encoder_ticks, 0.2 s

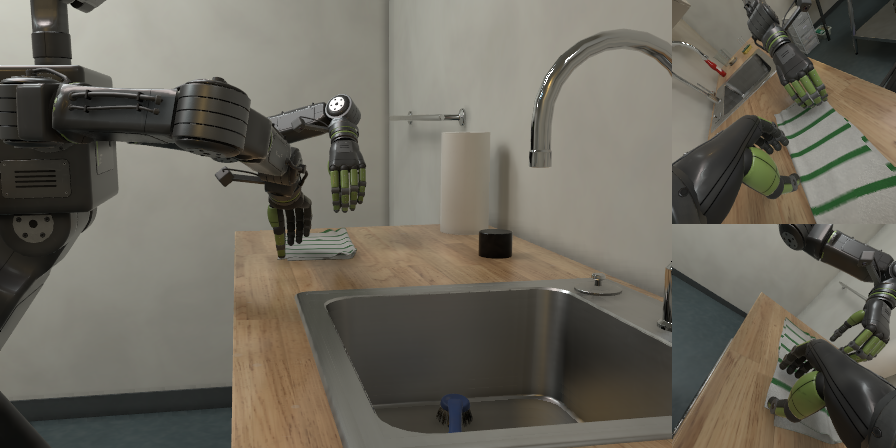R joints 88 36 -105 108 95 -26 -15, 424 18 932, 4 22 -98, 17 96 22, 46, tips 15 16 125, 21 77 125, 4 78 125, -13 78 122, -28 80 109. L joints 75 30 -60 65 103 -88 -64, 552 143 994, -1 -1 -100, 11 99 -1, 45, tips 15 -17 124, 21 -77 125, 4 -77 126, -12 -78 122, -28 -80 109. Torso joints 432. Camera 341 -1313 1174, 14 98 -15, 99 -14 -1
3052,2461,856,3278,3128,1749,1878,46,15,16,125,21,77,125,4,78,125,-13,78,122,-28,80,109,2902,2394,1365,2782,3216,1042,1319,45,15,-17,124,21,-77,125,4,-77,126,-12,-78,122,-28,-80,109,432

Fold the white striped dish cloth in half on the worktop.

3061,2465,863,3284,3132,1740,1885,66,14,3,124,21,85,125,4,86,125,-13,86,122,-27,86,109,2902,2394,1365,2783,3216,1042,1320,45,15,-17,124,21,-77,125,4,-77,126,-12,-78,122,-28,-79,110,432
